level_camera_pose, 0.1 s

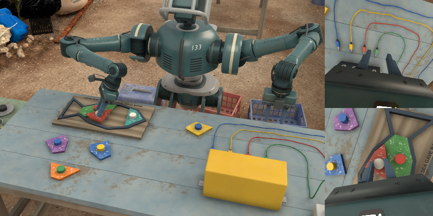R -279 918 1223, -44 88 -15, -29 1 96, 28. L 411 814 1029, 0 100 0, 96 0 -27, 44. Base. Camera 980, 0 59 80, 100 1 0
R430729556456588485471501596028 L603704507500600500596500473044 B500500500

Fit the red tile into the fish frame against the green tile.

R430730556456588485470501596000
